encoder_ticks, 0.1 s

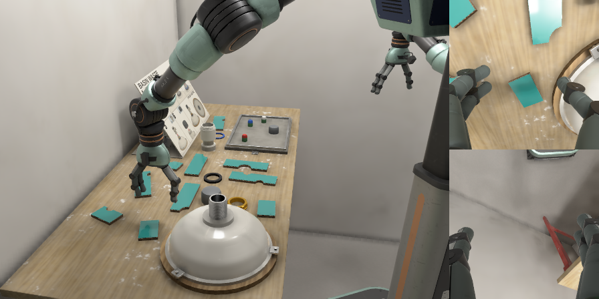R joints 6 0 109 0 -115 -90, 430 -239 203, 0 0 -100, 0 100 0, 126, tips 0 -75 146, 12 74 147, -12 74 147. L joints -38 67 66 88 -46 17, 193 676 80, 0 0 -100, -67 -74 0, 85, tips 0 51 146, 12 -50 147, -12 -50 147. Torso joints 881. Base. Camera -733 789 643, 86 -28 -43, -32 -95 -1
2113,2048,3286,2047,745,1024,126,0,-75,146,12,74,147,-12,74,147,1610,2809,2798,3046,1526,2240,85,0,51,146,12,-50,147,-12,-50,147,881,0,0,2048

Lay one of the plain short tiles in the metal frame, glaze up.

2113,2048,3287,2048,744,1024,126,0,-75,146,12,74,147,-12,74,147,1607,2811,2800,3048,1528,2241,85,0,52,146,12,-51,147,-12,-51,147,881,0,0,2048
